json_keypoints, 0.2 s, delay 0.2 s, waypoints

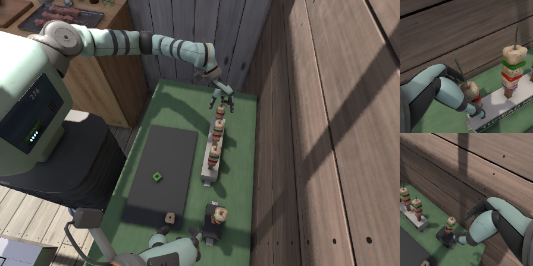R 547 -210 373, -8 41 -91, 98 18 0, 19, tips 13 17 104, 13 62 105, 5 36 62. L 601 238 166, -1 -46 -89, -100 1 0, 46, tips 12 0 106, 13 -82 106, 5 -36 60. Base. Camera 566 -229 751, -4 51 -86, 98 17 6
{"right": {"points": [555.9, -259.2, 481.7, 527.2, -213.1, 372.9, 565.8, -206.1, 372.8], "thumb": [12.9, 17.1, 104.2], "index": [12.9, 61.5, 104.8], "middle": [5.3, 36.5, 61.8]}, "left": {"points": [601.8, 292.9, 273.2, 567.8, 238.6, 166.4, 634.2, 237.8, 166.3], "thumb": [12.3, 0.3, 105.8], "index": [12.5, -81.7, 106.0], "middle": [5.3, -35.7, 59.7]}, "base": [0.0, 0.0, 0.000]}

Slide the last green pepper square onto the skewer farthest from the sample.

{"right": {"points": [554.7, -259.7, 482.1, 526.0, -213.7, 373.3, 564.8, -206.7, 373.2], "thumb": [13.0, 16.9, 104.2], "index": [13.0, 61.1, 104.8], "middle": [5.3, 36.4, 61.1]}, "left": {"points": [600.9, 292.6, 274.0, 560.1, 238.4, 167.2, 640.3, 237.5, 167.1], "thumb": [12.4, 10.3, 103.3], "index": [12.6, -89.1, 103.7], "middle": [5.3, -36.6, 62.7]}, "base": [0.0, -0.1, 0.000]}
